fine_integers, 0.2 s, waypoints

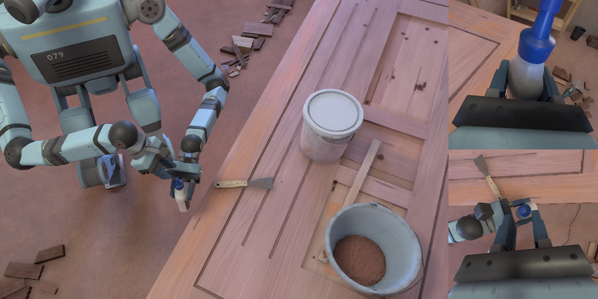R 669 183 1071, 35 47 -81, 80 -60 0, 28. L 688 202 931, 86 -48 -19, -48 -87 0, 44. Camera 1245 199 2025, -52 15 -84, 32 95 -3
66884,18286,107084,-24650,-12228,-7968,2818,68761,20199,93059,21386,-5552,17587,4378

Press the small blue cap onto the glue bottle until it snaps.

67417,19164,106484,-24644,-12235,-7974,2818,68752,20220,93106,21375,-5550,17594,3356
